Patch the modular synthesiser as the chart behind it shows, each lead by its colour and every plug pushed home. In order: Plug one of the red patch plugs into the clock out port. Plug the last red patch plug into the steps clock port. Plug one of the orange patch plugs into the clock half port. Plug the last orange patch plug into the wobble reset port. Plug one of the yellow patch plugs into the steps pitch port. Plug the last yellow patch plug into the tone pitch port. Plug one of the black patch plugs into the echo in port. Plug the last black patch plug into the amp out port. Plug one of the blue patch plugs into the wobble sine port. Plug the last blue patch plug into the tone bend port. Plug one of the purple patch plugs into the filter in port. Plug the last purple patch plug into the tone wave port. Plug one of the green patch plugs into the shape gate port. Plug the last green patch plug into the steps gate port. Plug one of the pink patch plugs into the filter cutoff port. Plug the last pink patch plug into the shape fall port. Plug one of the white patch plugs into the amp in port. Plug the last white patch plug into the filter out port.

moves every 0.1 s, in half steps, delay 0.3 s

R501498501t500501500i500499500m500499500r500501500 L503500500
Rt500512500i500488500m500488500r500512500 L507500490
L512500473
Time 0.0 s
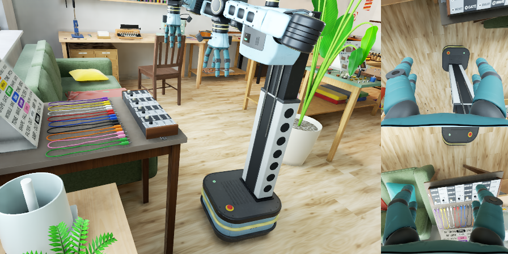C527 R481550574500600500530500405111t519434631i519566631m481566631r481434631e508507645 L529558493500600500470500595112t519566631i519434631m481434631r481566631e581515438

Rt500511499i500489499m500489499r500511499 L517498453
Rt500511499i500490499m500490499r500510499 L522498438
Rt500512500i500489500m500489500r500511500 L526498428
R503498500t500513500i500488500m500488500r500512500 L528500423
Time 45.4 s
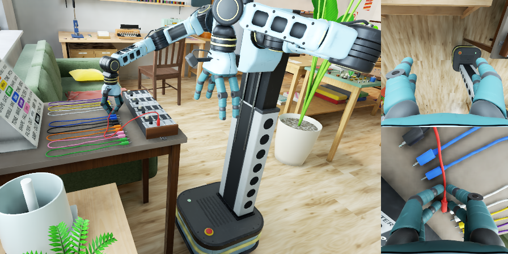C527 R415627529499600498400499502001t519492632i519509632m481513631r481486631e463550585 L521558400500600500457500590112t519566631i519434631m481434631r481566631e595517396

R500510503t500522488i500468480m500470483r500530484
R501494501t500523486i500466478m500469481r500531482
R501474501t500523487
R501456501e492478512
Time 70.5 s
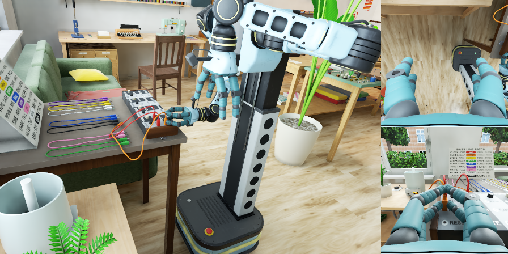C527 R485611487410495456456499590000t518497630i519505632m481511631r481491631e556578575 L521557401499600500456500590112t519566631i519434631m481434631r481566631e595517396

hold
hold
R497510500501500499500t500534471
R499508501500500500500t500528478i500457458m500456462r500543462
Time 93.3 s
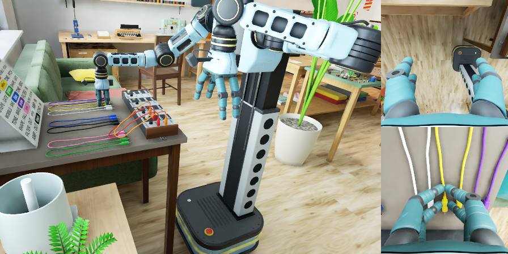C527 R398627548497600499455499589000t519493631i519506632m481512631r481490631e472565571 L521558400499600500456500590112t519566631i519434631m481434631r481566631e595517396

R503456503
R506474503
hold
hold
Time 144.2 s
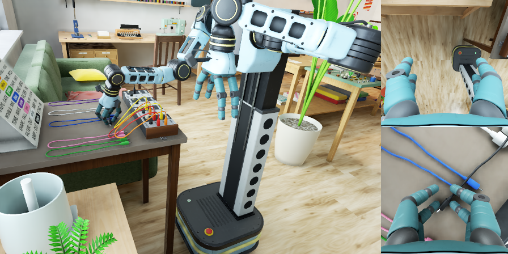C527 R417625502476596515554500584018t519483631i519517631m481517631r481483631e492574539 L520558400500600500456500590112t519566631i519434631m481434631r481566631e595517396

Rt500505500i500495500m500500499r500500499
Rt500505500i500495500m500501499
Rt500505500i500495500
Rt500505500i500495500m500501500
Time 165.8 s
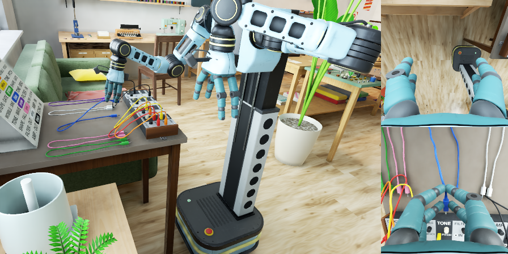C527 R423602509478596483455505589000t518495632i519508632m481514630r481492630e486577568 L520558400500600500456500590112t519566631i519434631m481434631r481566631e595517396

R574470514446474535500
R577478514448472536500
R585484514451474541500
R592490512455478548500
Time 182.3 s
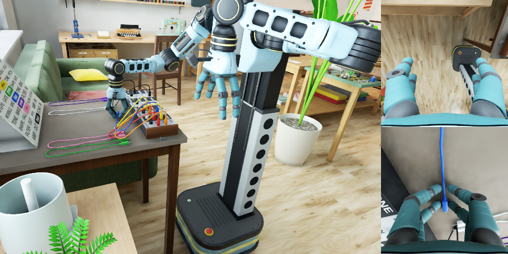C527 R424627520500600499402500483008t519488631i519513631m481515631r481485631e478571574 L521557400499600500456500590112t519566631i519434631m481434631r481566631e595517396

Rt500505500i500495500m500495500
Rt500506500i500494500r500499500
Rm500500501r500499500
R500520503i500493499m500501500
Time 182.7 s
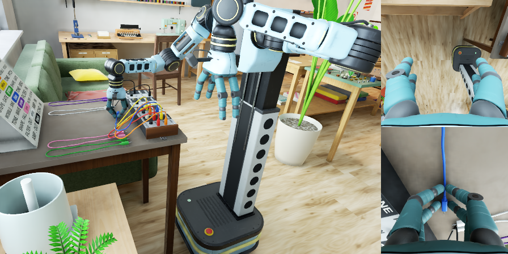C527 R424627520500600499402500483000t519492631i519509631m481513631r481485631e478571574 L521558400500600500456500590112t519566631i519434631m481434631r481566631e595517396

R500510503t500507496i500490495m500492497r500508497
R500496503t500515492i500478488m500480491r500521492
R500476503t500522487i500468479m500471483r500530484
R500458503t500524486i500466478m500470481r500530483
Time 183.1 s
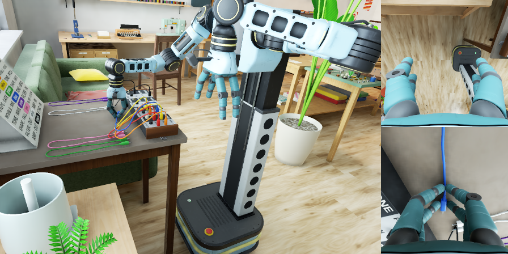C527 R424627520500600497402499483000t519493633i519509633m481512631r481484631e478572574 L521557401499600500456500590112t519566631i519434631m481434631r481566631e595517396

R503456503
hold
hold
hold
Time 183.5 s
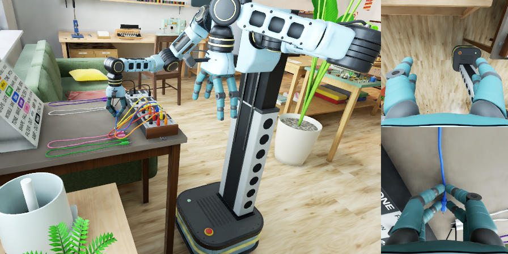C527 R423624520501600498402500482000t519494632i519508632m481510631r481488630e478571575 L520558400500600500456500590112t519566631i519434631m481434631r481566631e595517396

hold
hold
hold
R500478503497502500500
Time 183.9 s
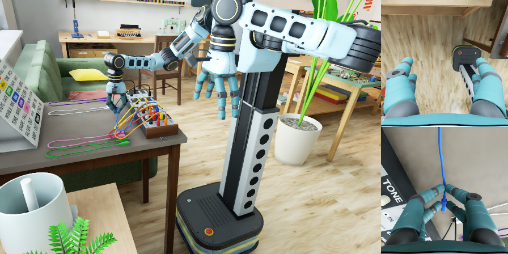C527 R424621520500600498402500482000t519494632i519508632m481509631r481488630e478571575 L520557400500600500456500590112t519566631i519434631m481434631r481566631e595517396

R500456503493506499500
R502434504477522498500
R506424508462540497500
R510426512450552500500
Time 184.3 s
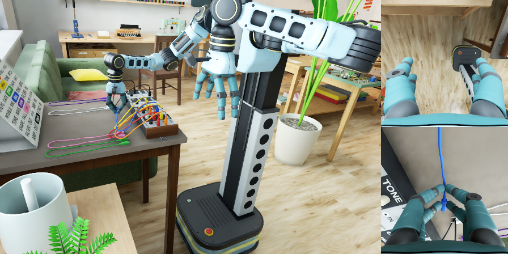C527 R424620520501600498402500483000t519494632i519508632m481509631r481488630e478571575 L520558400500600500456500590112t519566631i519434631m481434631r481566631e595517396

R515430514446558502500
R520440513445558506500
R523446513445558509500
R527452512447556516500
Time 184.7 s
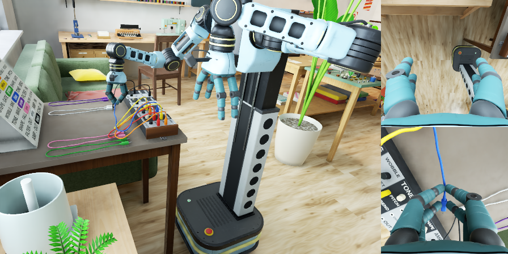C527 R424609520499598480400499501000t519494632i519508632m481509631r481488630e481572580 L520558400500600500456500590112t519566631i519434631m481434631r481566631e595517396

R530454512448554520500
R534460513451554523500
R540464513453552527500
R544472511456552530500
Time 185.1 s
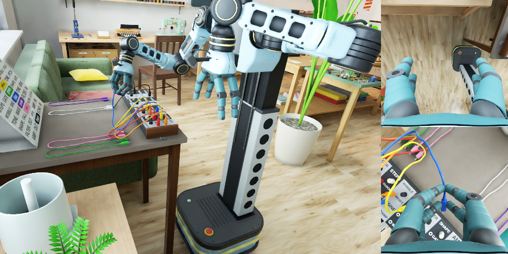C527 R427599521483587453406500533000t519494632i519508632m481509631r481488630e495579588 L520558400500600500456500590112t519566631i519434631m481434631r481566631e595517396

R549476512459550533500
R551480512462550535500t500523486
R554484509463548540500
R558486508466546542500
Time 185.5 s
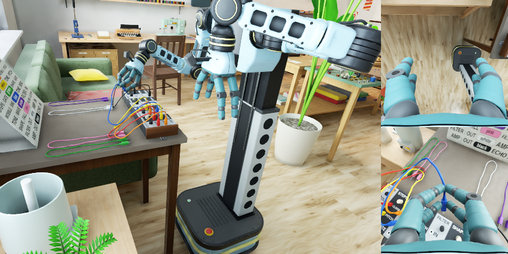C527 R433592522456568441420500560000t519494632i519508632m481510631r481488630e519584589 L520558400500600500456500590112t519566631i519434631m481434631r481566631e595517396

R561490508469544545500
R570494507471538549500
R580500508471530552500
R598510509473518546500
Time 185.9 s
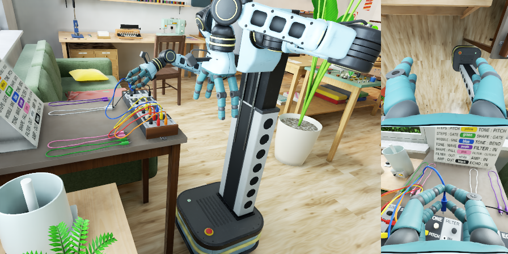C527 R441589524428543445439500580000t519494632i519508632m481510631r481488630e549580583 L520558400500600500456500590112t519566631i519434631m481434631r481566631e595517396

R609522509479508538500
R598552506487502523500
R575580502
R544588500
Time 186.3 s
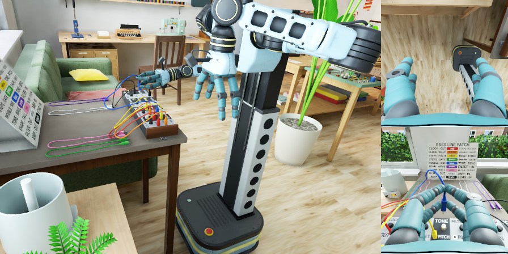C527 R453588525411512456455499589000t519494632i519508632m481509631r481488630e569567583 L520558400500600500456500590112t519566631i519434631m481434631r481566631e595517396

R521578501
R507550501
R503526503500500500500
hold
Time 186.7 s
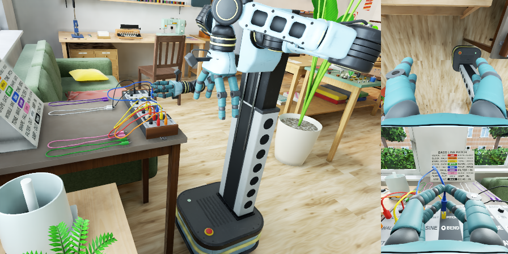C527 R466598525410500457457500590000t519494632i519508632m481509631r481488630e570563590 L520558400500600500456500590112t519566631i519434631m481434631r481566631e595517396

hold
hold
hold
hold
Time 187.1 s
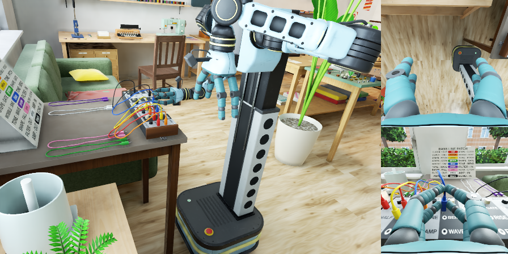C527 R467604525410500456456500590000t519494632i519508632m481509631r481488630e568565591 L520558400500600500456500590112t519566631i519434631m481434631r481566631e595517396

hold
hold
hold
hold
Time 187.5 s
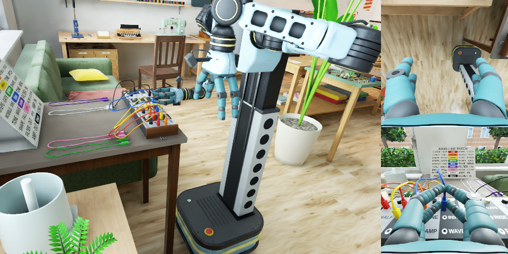C527 R467604525410500456456500590000t519494632i519508632m481509631r481488630e568565591 L520558400500600500456500590112t519566631i519434631m481434631r481566631e595517396

hold
hold
hold
hold
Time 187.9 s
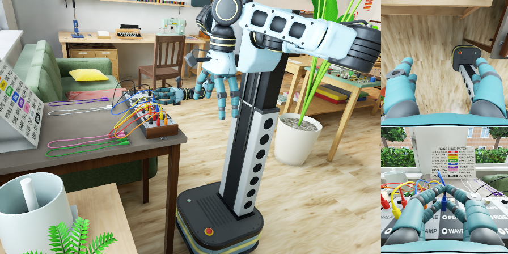C527 R467604525410500456456500590000t519494632i519508632m481509631r481488630e568565591 L520558400500600500456500590112t519566631i519434631m481434631r481566631e595517396

hold
hold
hold
hold
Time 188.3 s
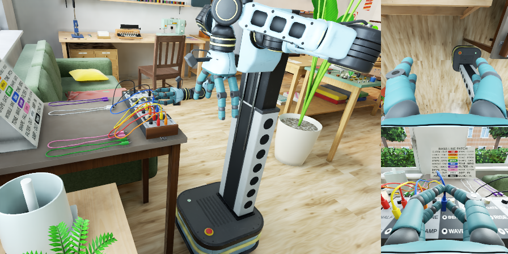C527 R467604525410500456456500590000t519494632i519508632m481509631r481488630e568565591 L520558400500600500456500590112t519566631i519434631m481434631r481566631e595517396

hold
R500502503501500501500
R500508503504500504500
R499512504507500507500
R499514504507500507500
R500514503
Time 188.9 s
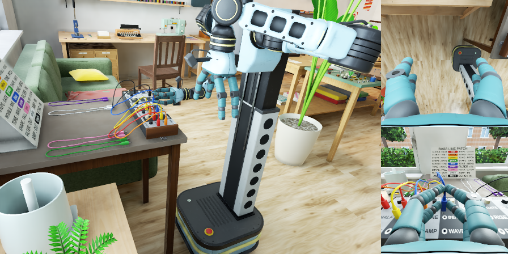C527 R467604525410500456456500590000t519494632i519507632m481509631r481488630e568565591 L520558400500600500456500590112t519566631i519434631m481434631r481566631e595517396

R500514503
R501516501
R501516501
R501514501
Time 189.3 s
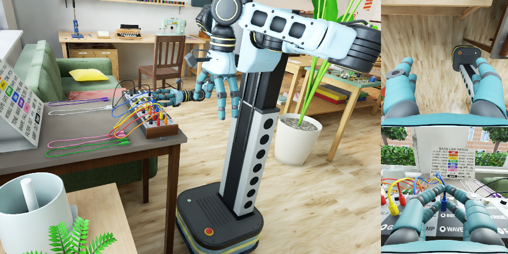C527 R467606525410499456457495590000t519494632i519507632m481509631r481488630e567566590 L520558400500600500456500590112t519566631i519434631m481434631r481566631e595517396

hold
hold
hold
R497504500
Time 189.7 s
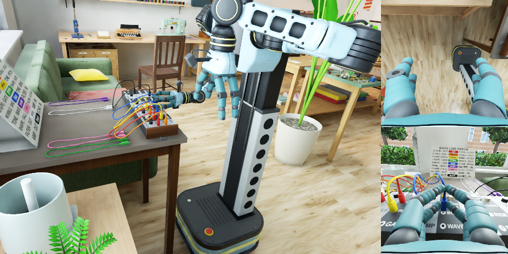C527 R467609525410498456457494590000t519494632i519507632m481510631r481488630e566567590 L520558400500600500456500590112t519566631i519434631m481434631r481566631e595517396

R493504499t500519490i500474484m500477487r500523488
Rt500515493i500478489m500482491r500517492
Rt500513494i500482491m500485493r500514494
Rt500511495i500485493m500488495r500511496
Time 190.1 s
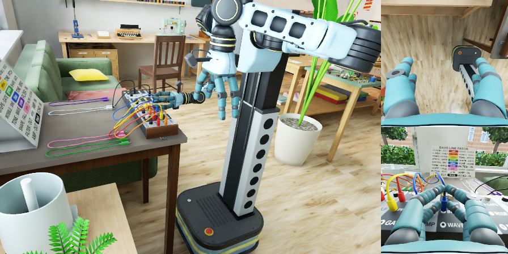C527 R467609525410498456457494590000t519494632i519507632m481510631r481488630e565567590 L520558400500600500456500590112t519566631i519434631m481434631r481566631e595517396

Rt500509496i500487494m500490496r500509497
Rt500508497i500489495m500491497r500507498
Ri500490496m500493497r500506498
Rt500516491i500477487m500479489r500520490
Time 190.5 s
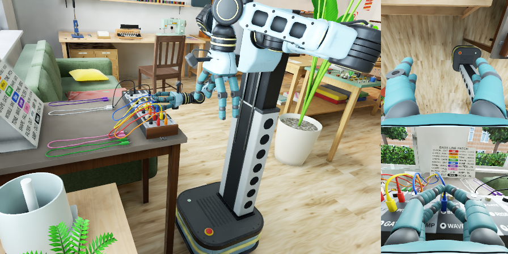C527 R467609525410499456457494590000t519494632i519508632m481510631r481488631e565568590 L521558400500600500456500590112t519566631i519434631m481434631r481566631e595517396

Rt500528481i500460469m500462473r500537475
R497504500t500538468i500451447m500452452r500548455
R497506500t500538467i500451446m500452451r500547454
R497508500t500536469
R497512500
R497518500
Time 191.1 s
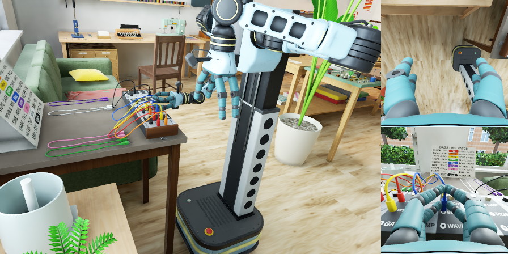C527 R467609525410499456457494590000t519496630i519506631m481509631r481489630e565568590 L521558400500600500456500590112t519566631i519434631m481434631r481566631e595517396

R496522502
R496524502
R496526502
R496522502
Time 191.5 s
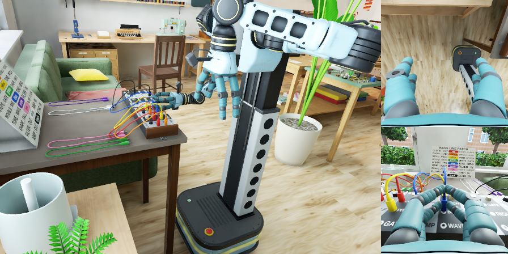C527 R467610525410498457457494590000t519497630i519506631m481509631r481489630e565568589 L521557400499600500456500590112t519566631i519434631m481434631r481566631e595517396

hold
R494520500
hold
hold
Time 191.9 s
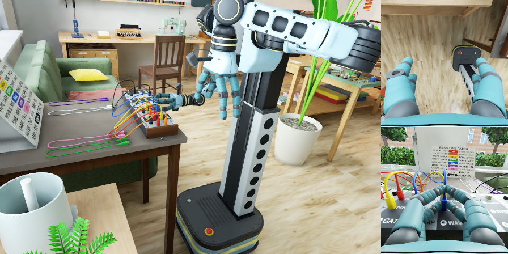C527 R467611525410497457457494590000t519497630i519506631m481509631r481489630e564569589 L521557401499600500456500590112t519566631i519434631m481434631r481566631e595517396

R497520500
R499520501
hold
hold
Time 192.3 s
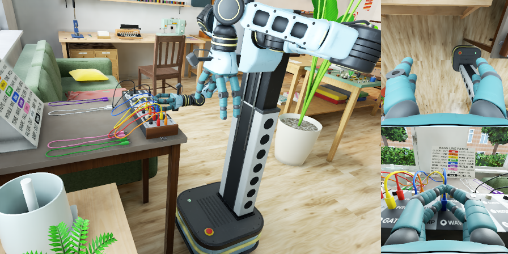C527 R467611525410497457457494590000t519497630i519506631m481509631r481489630e564569589 L521557401499600500456500590112t519566631i519434631m481434631r481566631e595517396

hold
R499518501
Rm500453451
R499516501t499528478i500458460m500458463r500542465
R499512501501500499500t499509493i500479486m500478487r500523488
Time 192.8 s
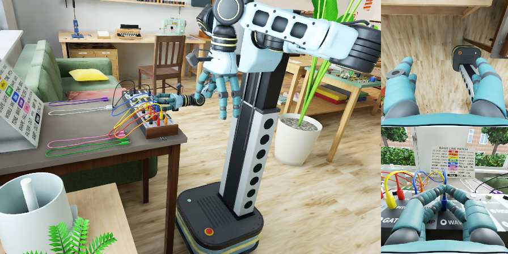C527 R467611525410497457457494590000t519497630i519506631m481509631r481489630e564569589 L521557401499600500456500590112t519566631i519434631m481434631r481566631e595517396

R500508503500500500500t499491500i500505498m500502499r500500499
R500504503t499487501i500512500m500507500r500495501
R500500503t500488502i500513501m500508500r500494501
R503494503t500493502i500509502m500507501r500495501
R510480507t500498501i500503501m500503501e517484499
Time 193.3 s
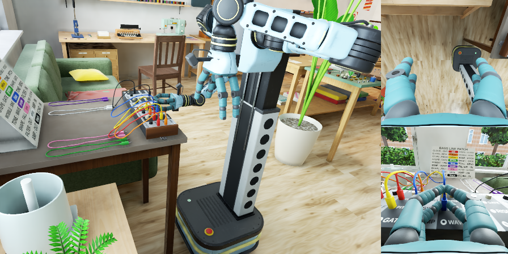C527 R467612525410497457457494590000t519494629i519506630m481511631r481488630e564569589 L521558400500600500456500590112t519566631i519434631m481434631r481566631e595517396

R516458509m500500501
R509428517500492500500m500499500r500501500
R494400521500484500500
R463400537500478497500
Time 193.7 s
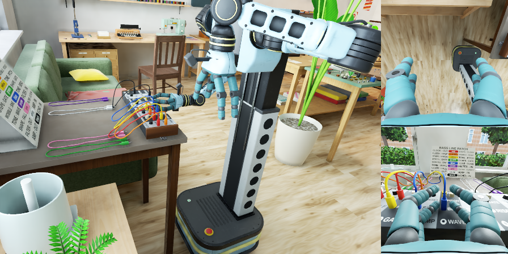C527 R468611525410497457457494590018t518483631i519517631m481518631r481482631e565568590 L520557400500600500456500590112t519566631i519434631m481434631r481566631e595517396

R430416552503476494500
R403442560506480481500
R388462562514484467500t500502500i500498500m500498500r500502500
R385476559521490451500t500504498i500494498m500494498r500506498
